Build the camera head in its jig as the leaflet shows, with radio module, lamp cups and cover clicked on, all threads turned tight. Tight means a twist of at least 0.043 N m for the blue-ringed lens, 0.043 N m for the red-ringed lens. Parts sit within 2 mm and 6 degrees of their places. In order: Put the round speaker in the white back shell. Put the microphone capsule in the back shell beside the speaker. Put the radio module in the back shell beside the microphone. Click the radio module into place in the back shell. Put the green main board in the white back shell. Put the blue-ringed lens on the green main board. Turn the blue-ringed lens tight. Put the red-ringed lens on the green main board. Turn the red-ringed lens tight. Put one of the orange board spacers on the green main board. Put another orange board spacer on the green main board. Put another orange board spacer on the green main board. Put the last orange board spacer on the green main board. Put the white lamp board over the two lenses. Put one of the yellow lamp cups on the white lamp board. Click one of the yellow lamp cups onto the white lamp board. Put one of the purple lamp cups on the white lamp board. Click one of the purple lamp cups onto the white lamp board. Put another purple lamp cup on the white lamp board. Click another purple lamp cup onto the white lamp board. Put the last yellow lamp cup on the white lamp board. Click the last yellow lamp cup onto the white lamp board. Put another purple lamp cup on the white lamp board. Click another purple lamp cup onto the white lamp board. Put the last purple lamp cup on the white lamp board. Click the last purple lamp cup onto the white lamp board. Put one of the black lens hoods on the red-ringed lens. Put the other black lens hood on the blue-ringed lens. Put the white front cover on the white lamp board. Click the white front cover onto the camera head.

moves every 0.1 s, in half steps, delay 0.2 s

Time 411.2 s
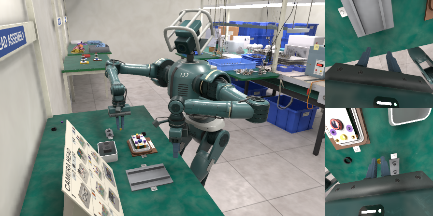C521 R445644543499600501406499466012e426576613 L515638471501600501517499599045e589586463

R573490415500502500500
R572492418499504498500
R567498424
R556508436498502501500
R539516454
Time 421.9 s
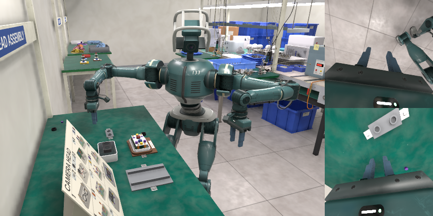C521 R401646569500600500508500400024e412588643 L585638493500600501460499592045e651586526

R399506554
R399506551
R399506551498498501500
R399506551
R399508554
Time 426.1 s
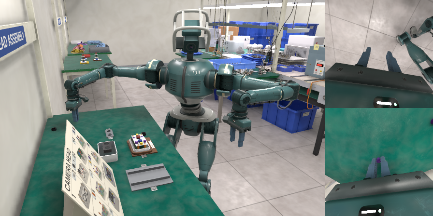C521 R374649581498600500489500401012e413587646 L585638493500600501460499592045e651586526

R598490441500518500500
R597490440500518500500
R597490440499516498500
R600488440499516498500
R598488441500516500500
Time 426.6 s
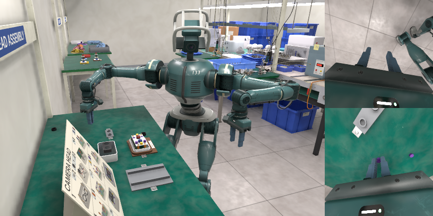C521 R398646567498600500476500403012e411587639 L585638493500600501460499592045e651586526

R598490441500518500500
R597490440499518498500
R598488441499516498500
R598488441500516500500
R597488440500516500500
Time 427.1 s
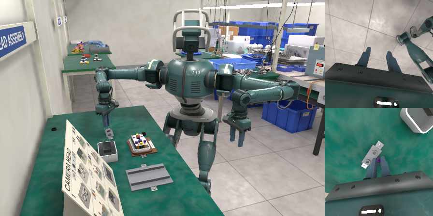C521 R426643549498600500460499408012e408588622 L585638493500600501460499592045e651586526

R597490440500516500500e517462400 Le502500499
R595494441499516498500e522458403
R584502449499516498500
R570514460500514500500
R543520474500508500500
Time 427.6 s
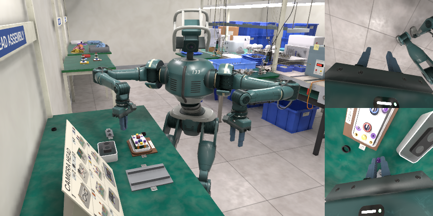C521 R452640533498600500447499415012e411584596 L585638493500600501460499592045e651586526

R520520487499504498500
R505514497
hold
R500502500
hold
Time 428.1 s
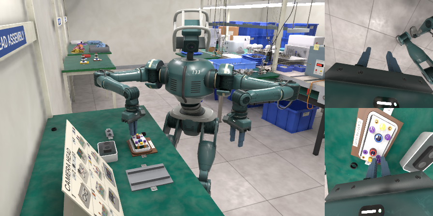C521 R463644527499600500441499419012e415586585 L585638493500600501460499592045e651586526

R500500500
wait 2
R500504500498500501500
R499508503497500502500
R499510503
R500508500
R500510500
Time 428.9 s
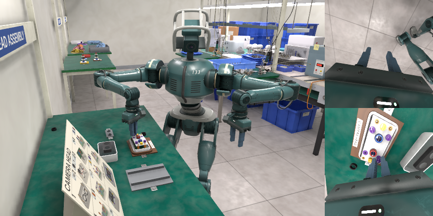C521 R463645528498600498442498419012e415586585 L585638493500600501460499592045e651586526

R500510500
R500510500
R500508500
hold
hold
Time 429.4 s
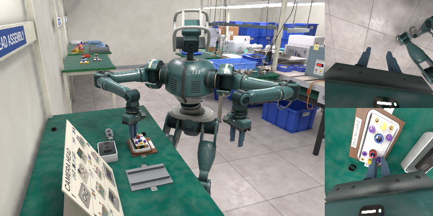C521 R463648528498600498442497419012e415587585 L585638493500600501460499592045e651586526

R500502500
R500500500501502502504
hold
R500500500500500500500
hold
R500498500
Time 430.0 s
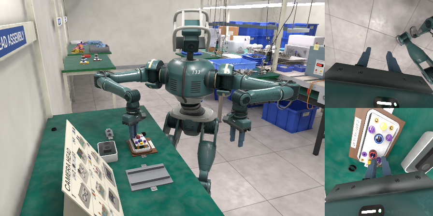C521 R463648528497600498441497419016e415587585 L585638493500600501460499592045e651586526

R500490500
R500480500
R500484500502500499500
R500494500503500498500
hold
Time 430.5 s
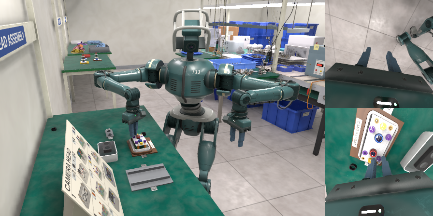C521 R463645528498600498441497419016e415586585 L585638493500600501460499592045e651586526

hold
hold
R499500498499500498484
hold
R500500500
hold
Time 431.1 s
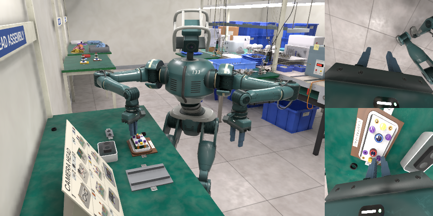C521 R463645528499600499441499419008e415586585 L585638493500600501460499592045e651586526

R500504500
R500510500
R500516500
R500520500
R500524500
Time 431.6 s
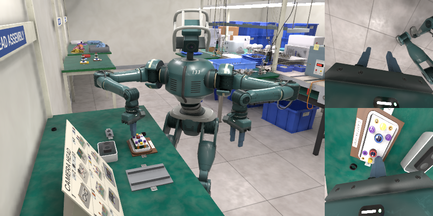C521 R463646528499600499441499419000e415587585 L585638493500600501460499592045e651586526

R500530500
R500532500
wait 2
R499514503
R498498501
R497486502503504501500
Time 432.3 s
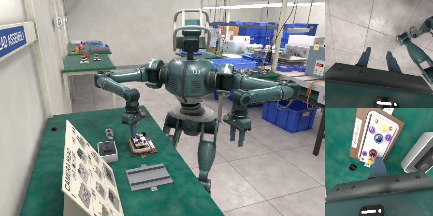C521 R463647527499600498441498419000e415587585 L585638493500600501460499592045e651586526

R492474503500508500524
R475472505500516500500e492482520
R450480507500522500500e484486537
R424490513500532500500e481492551
R406500515500540500500
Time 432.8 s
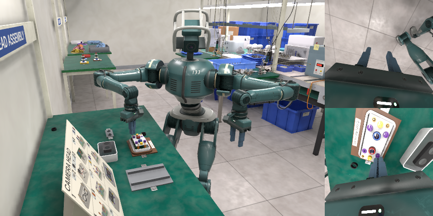C521 R460643528499600500436499423007e414585587 L585638493500600501460499592045e651587526

R399508518500542500500
R396512517500544500500
R394516518501544502500
R396514517501544502500
R397514519500542500500
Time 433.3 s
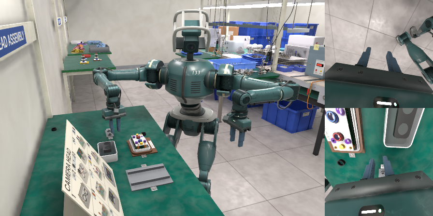C521 R436643532500600500414500449024e409585602 L585638493500600501460499592045e651587526

R397514519500542500500
R396514517499544503500
R397514516499544503500
R397516516500544500500e498500511
R400518516500542500500e500498500
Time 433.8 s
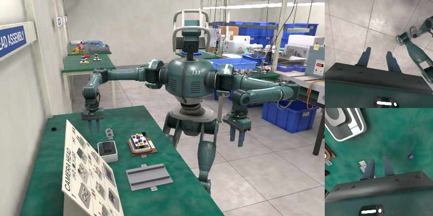C521 R409647537499600500401499487024e408587611 L584638493500600501460499592045e651587526

R414522515501536502500
R433528511499530503500
R458530506498522501500
R481524503500514500500
R494514502501506502500
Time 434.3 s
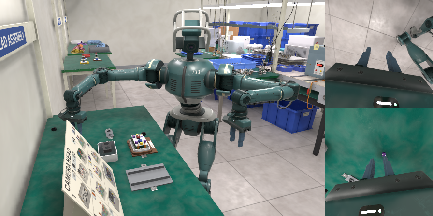C521 R385652541499600501403499522024e408588611 L585638493500600501460499592045e651587526

hold
hold
hold
hold
hold
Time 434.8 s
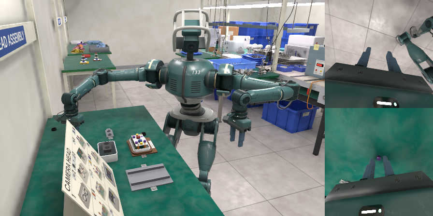C521 R382655541499600501404499529024e408589611 L585638493500600501460499592045e651587526

hold
R500508500
R500514500499500498500
R500516500
R500512500
R500508500
R500508500
hold
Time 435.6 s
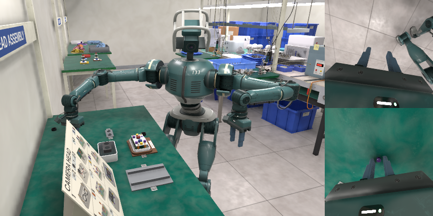C521 R382658541499600500404499529024e408590611 L585638493500600501460499592045e651587526

hold
R500500500500500500486
hold
hold
hold
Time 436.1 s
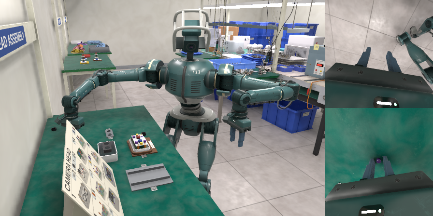C521 R382659541499600500404499529021e408590610 L585638493500600501460499592045e651587526

R502498499
R504486499
R513472498
R540464495
R567464491
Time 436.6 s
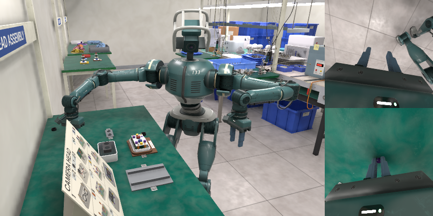C521 R382659541499600500404499529012e408590611 L585638493500600501460499592045e651587526

R591470489
R608476488
R612482487
R612484487e502490484 Le500502500
R614484486
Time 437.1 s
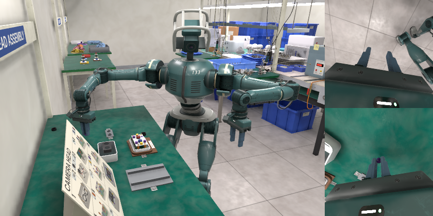C521 R401650539499600500404499529012e408588614 L585638493500600501460499592045e651587526

R615482488
R615484488
R614484486500502500500
R614484486e511490442 Le502500499
R612482487e515484437
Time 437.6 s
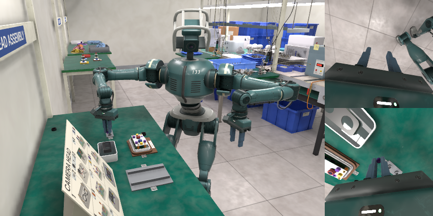C521 R431645536499600500404499529012e408587607 L585638493500600501460499592045e651587526

R612484487
R609488487
R596498489
R578508491
R550518495e513504469 Le501492502
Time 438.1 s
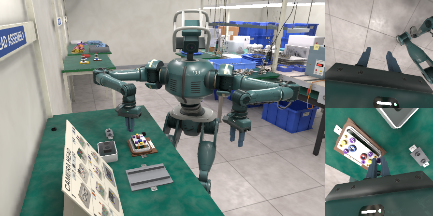C521 R461641532499600499404499530012e413584589 L585638493500600501460499592045e651587526

R525520498e509510482
R509514499e503508493
Re502504496
hold
hold
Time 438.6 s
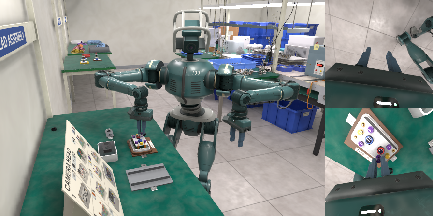C521 R473645531499600499404499530012e417586580 L585638493500600501460499592045e651586526

hold
hold
hold
R497504499
R497506499
R499508498
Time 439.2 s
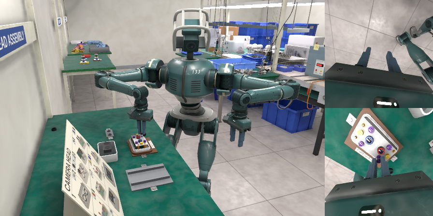C521 R473645531499600499404499530012e417586580 L585638493500600501460499592045e651585526

R500508500501500502500
R500512500
R500512500
R500510500
R500506500
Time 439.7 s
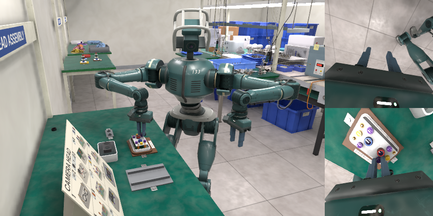C521 R473647531498600500404498530012e418587580 L585638493500600501460499592045e651585526

R500504500
hold
hold
hold
R500502500500500500505
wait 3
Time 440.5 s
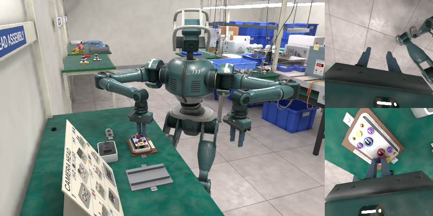C521 R473648531498600500404498530017e418587580 L585638493500600501460499592045e651585526

R500496500
R500486500
R500478500
R500484500499500498500
R500494500501500497500
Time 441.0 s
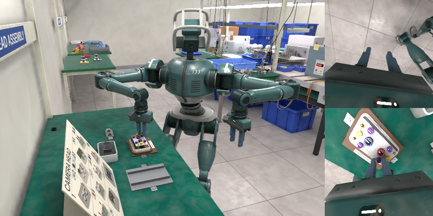C521 R473647531498600499404499529017e418587580 L585638493500600501460499592045e651585526

hold
hold
hold
R500502500500500500483
hold
hold
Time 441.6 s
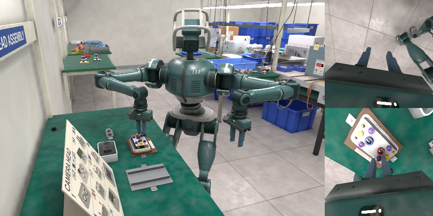C521 R473645531499600500404500529017e417586581 L585638493500600501460499592045e651585526

hold
R500502500
R501510502
R501516502
R500520500
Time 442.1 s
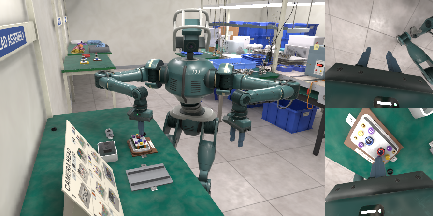C521 R473645531499600500404500529000e417586581 L585638493500600501460499592045e651585526

R498526501
R498530501
R498534501
hold
hold
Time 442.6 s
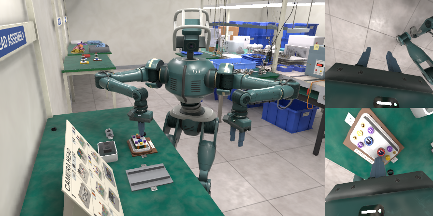C521 R473647531499600499404500529000e417587581 L585638493500600501460499592045e651585526

R498516501
R498500501
R498490504
R499484510500500500539
R501490533500496500500
R499502556500494500500e483494536 Le498498501
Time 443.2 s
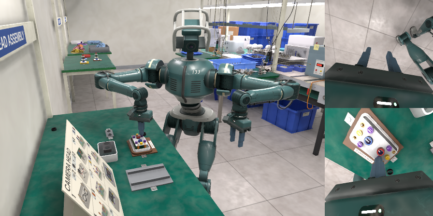C521 R473646531499600500404499529000e417587581 L585639493500600501460499592045e651586526

R498516576500492500500e477500549
R501526584500492500500e477508552
R501534574500492500500
R501536555500494500500
R500532532
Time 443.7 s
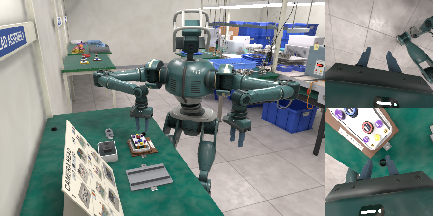C521 R473649548499600499403499524039e413587590 L585638493500600501460499592045e651586526

R500526514500498500500
R501514504
hold
hold
hold
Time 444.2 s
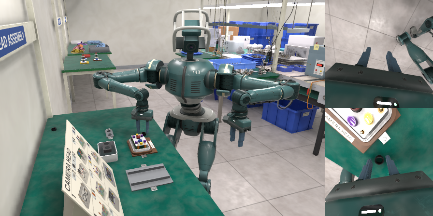C521 R473655554499600499402500521039e411590596 L584638493500600501460499592045e651586526

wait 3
R500508500
R500514500
R500512500
R500506500
R500506500
R500506500
hold
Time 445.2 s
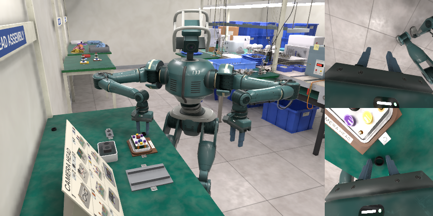C521 R473657554499600499402500521039e411591595 L584638493500600501460499592045e651586526

hold
R500500500502500499486
hold
hold
hold
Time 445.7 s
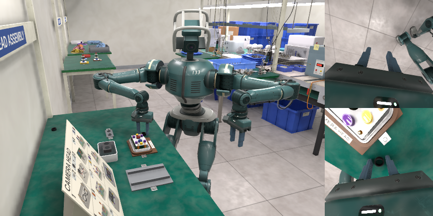C521 R473658554500600500402500521033e411592595 L584638493500600501460499592045e651586526

R500498500500498500500
R499484498500494500500
R499466496498488501500
R499450488498482501500
R497442478500476500500
R493446461502474499500
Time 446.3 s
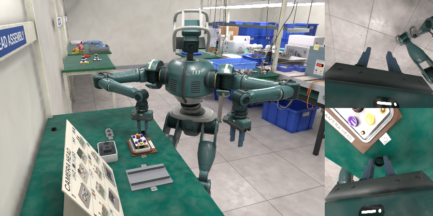C521 R473654554500600499401500517027e411590595 L584638493500600501460499592045e651586526

R493456447500472500500
R492472431500470500500e515480461
R491484419500468500500
R489494416500468500500
R490500420500470500500
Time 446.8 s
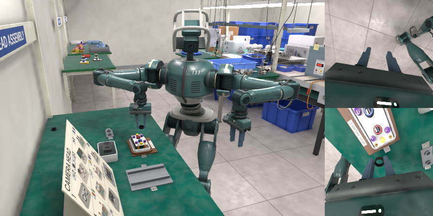C521 R471642543500600500400500492027e413584590 L585638493500600501460499592045e651586526

R493510442498478501500
R494514466498486501500
R496510486498492501500
hold
hold
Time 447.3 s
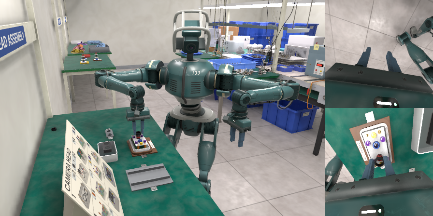C521 R469643525499600500405499470027e418585580 L585638493500600501460499592045e651586526

hold
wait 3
R502502499496500501500
R503504501492500498500
R503506501
R500508500497500499500
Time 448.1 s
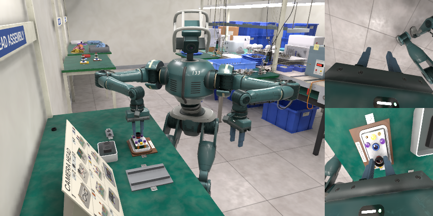C521 R469643525499600498405498469027e418585580 L584638493500600501460499592045e651586526

R500514500
R500516500
R500514500
R500508500
R500504500
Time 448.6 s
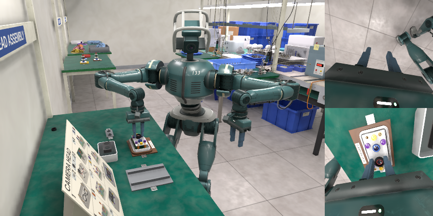C521 R469646525500600495405498469027e417586581 L584638493500600501460499592045e651586526

hold
hold
R500502500500500500505
hold
R498498501
